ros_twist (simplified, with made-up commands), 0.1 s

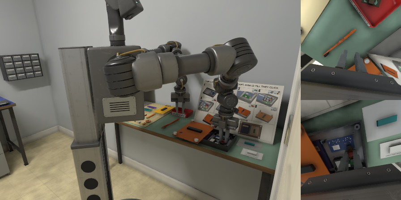R 530 -40 825, 0 0 -100, 68 -74 0, 15. L 384 231 882, 0 0 -100, 98 -20 0, 24. Base. Camera 83 -805 1299, 11 95 -30, 99 -13 -4

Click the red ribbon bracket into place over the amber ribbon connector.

right_twist: {linear: {x: 0.000, y: 0.000, z: 0.010}, angular: {x: 0.00, y: 0.00, z: 0.00}}
right_gripper: {position: 0.000}
left_twist: {linear: {x: 0.000, y: 0.000, z: 0.000}, angular: {x: 0.00, y: 0.00, z: 0.00}}
left_gripper: {position: 0.024}
cmd_vel: {linear: {x: 0.000, y: 0.000}, angular: {z: 0.00}}
